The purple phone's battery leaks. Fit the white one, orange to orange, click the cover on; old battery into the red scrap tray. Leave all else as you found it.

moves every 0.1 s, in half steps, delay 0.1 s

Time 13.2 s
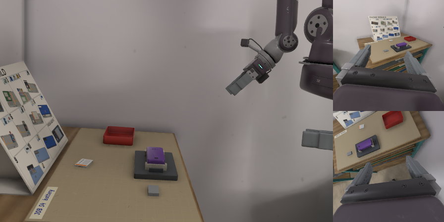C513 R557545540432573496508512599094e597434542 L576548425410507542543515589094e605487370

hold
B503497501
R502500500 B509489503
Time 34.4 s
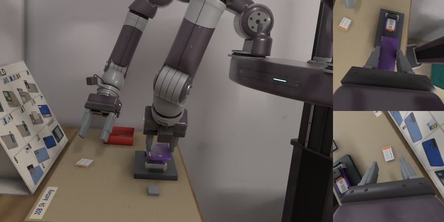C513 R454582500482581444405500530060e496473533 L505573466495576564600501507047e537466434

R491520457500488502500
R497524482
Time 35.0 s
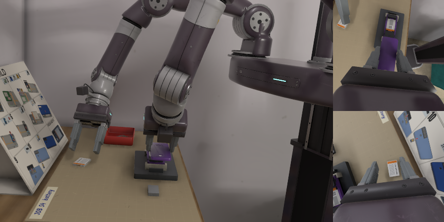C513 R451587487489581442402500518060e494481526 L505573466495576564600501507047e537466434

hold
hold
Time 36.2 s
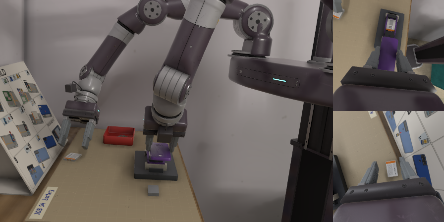C513 R441588496491580441401501516060e491487533 L505573466495576564600501507047e537466434

hold
hold
hold
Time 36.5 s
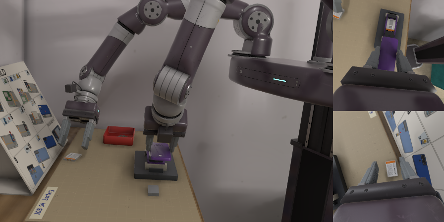C513 R441588496491580441401500516060e491487533 L505573466495576564600501507047e537466434

hold
R500508502500500500492
R498518504500500500488
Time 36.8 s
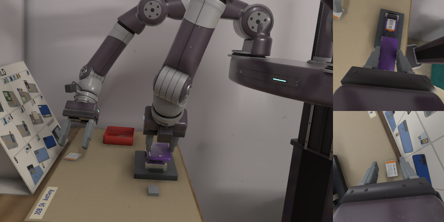C513 R441588496491580441401500516060e491487533 L505573466495576564600501507047e537466434

R498524504
R498524502500500502500
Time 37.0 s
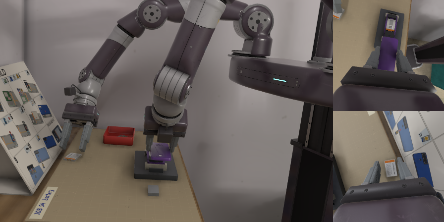C513 R441591497491580441401501516048e491490533 L505573466495576564600501507047e537466434

R500520500
R502512500
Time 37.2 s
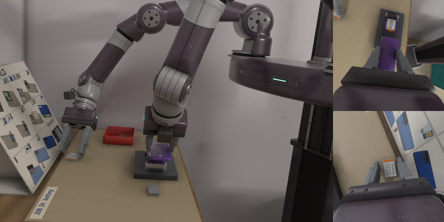C513 R440594497491580441401500516048e491493533 L505573466495576564600501507047e537466434

R504506500
hold
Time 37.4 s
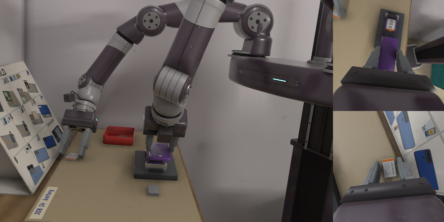C513 R440595497491580441401500516048e491495533 L505573466495576564600501507047e537466434

hold
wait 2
R502496500500500500479
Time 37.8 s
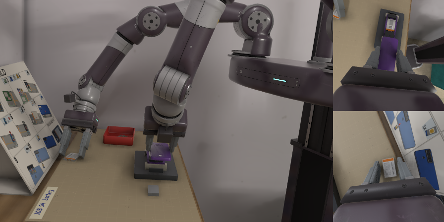C513 R440595497491580441401500516048e491495533 L505573466495576564600501507047e537466434

hold
hold
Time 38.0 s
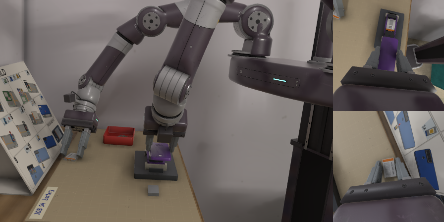C513 R440595497491580441401500516033e491495534 L505573466495576564600501507047e537466434

hold
hold
R504498498500500500492
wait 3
R502482500
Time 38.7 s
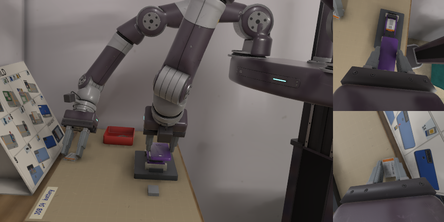C513 R440595497491580441401500516033e491495533 L505573466495576564600501507047e537466434

R504464500
R510446499
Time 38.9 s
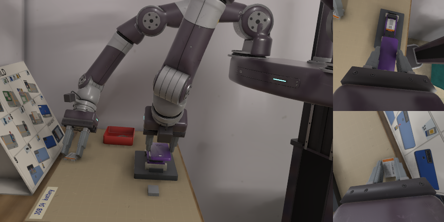C513 R440594497491580441401500516033e491494533 L505573466495576564600501507047e537466434

R522438499500498500500 L504498500
R552446496500494500500
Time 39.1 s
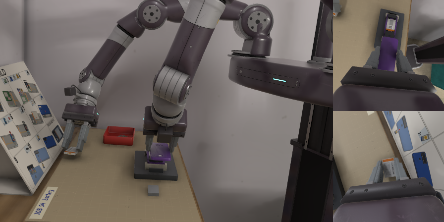C513 R441590497490580441401500516033e491488533 L504573466495576564600501507047e537466434

R582462494500490500500
R600478495500488498500
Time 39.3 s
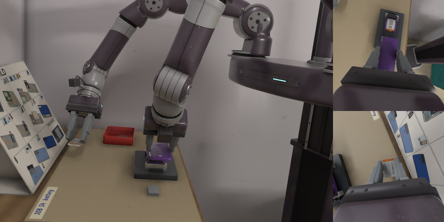C513 R445583497491580441401499515033e492480533 L505573466495576564600501507047e537466434

R610488494500488498500
R612492494500488498500
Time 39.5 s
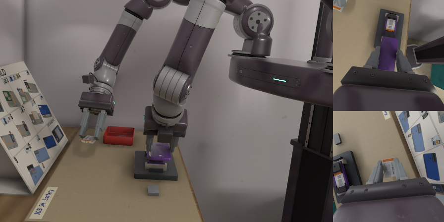C513 R456580497493581441401499511033e495473533 L505573466495576564600501507047e537466434

R612494494500486498500
R612494492500486498500
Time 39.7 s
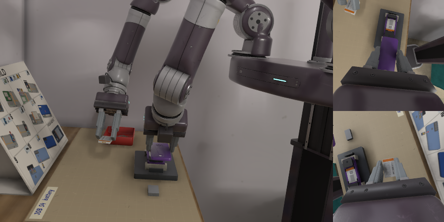C513 R467579496495581441400499507033e498469533 L505573466495576564600501507047e537466434

R612494492500486500500
R604496495498488500500
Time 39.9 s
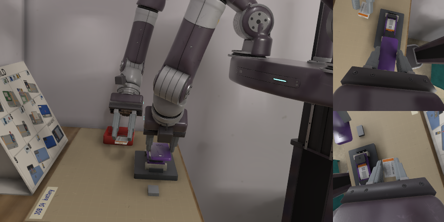C513 R479579496498581441400499502033e501466532 L505573466495576564600501507047e537466434

R594498496498490498500
R572508497500492498500
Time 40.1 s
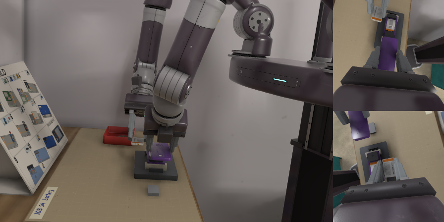C513 R490578495500580441400499498033e504464531 L505573466495576564600501507047e537466434

R546518497500494498500
R524524498
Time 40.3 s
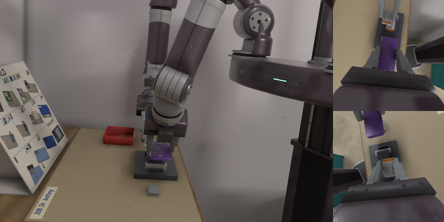C513 R498579495503580441400499495033e506464531 L505573466495576564600501507047e537466434

R510522499
hold
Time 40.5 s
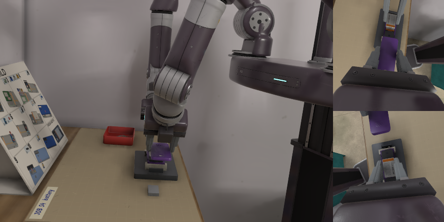C513 R501582494504580440400500493033e506467530 L505573466495576564600501507047e537466434

R502502500
hold
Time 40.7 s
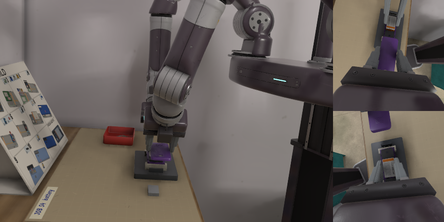C513 R501583494504580440400500493033e506468530 L505573466495576564600501507047e537466434

hold
hold
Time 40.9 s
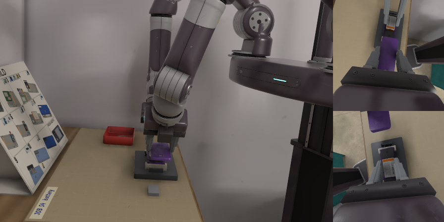C513 R501584494504580440400500493033e506468530 L505573466495576564600501507047e537466434

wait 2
R502504502
R502512502
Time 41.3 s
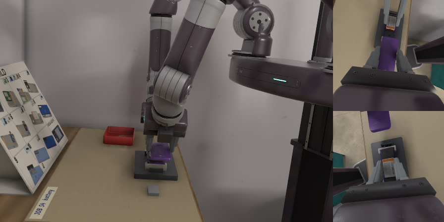C513 R501584495504580440400500493033e506468530 L505573466495576564600501507047e537466434

R502514502
R502512500
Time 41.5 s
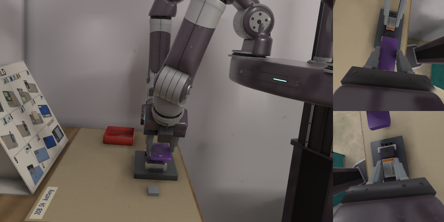C513 R501586495504580440400500493033e505470531 L505573466495576564600501507047e537466434

R502510500502500502500
R502510500
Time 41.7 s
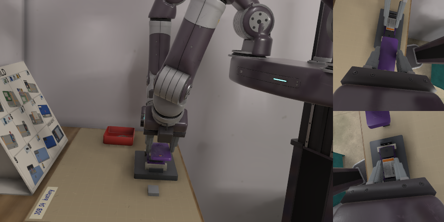C513 R501586495504580440400500493033e505471531 L505573466495576564600501507047e537466434

R502512500
hold
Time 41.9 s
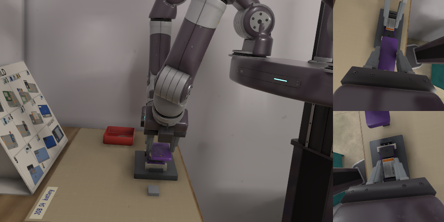C513 R501587495504580440400499493033e505471530 L505573466495576564600501507047e537466434

hold
R502504500
R502500500500500500515
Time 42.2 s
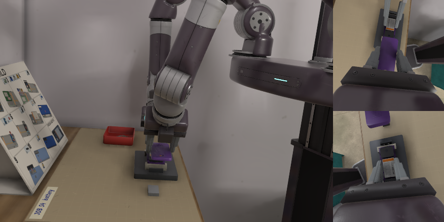C513 R501587495504580440400499493033e505471531 L505573466495576564600501507047e537467434

R502498500
hold
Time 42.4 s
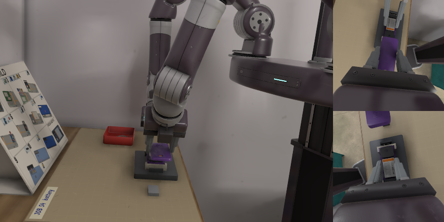C513 R501587495504580440400500493047e505471531 L505573466495576564600501507047e537467434

hold
R504494500
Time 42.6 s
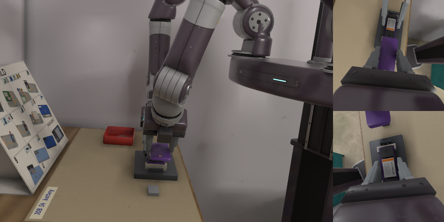C513 R501587495504580440400500493048e505471531 L505573466495576564600501507047e537466434

R502484500
R502472502 L502500502
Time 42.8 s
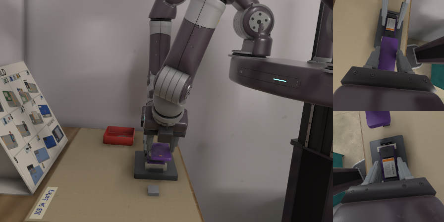C513 R501587495504580440400500493048e505471531 L505573466495576564600501507047e537466434

R501458512 L501502514
R500450528 L498502530498500500500
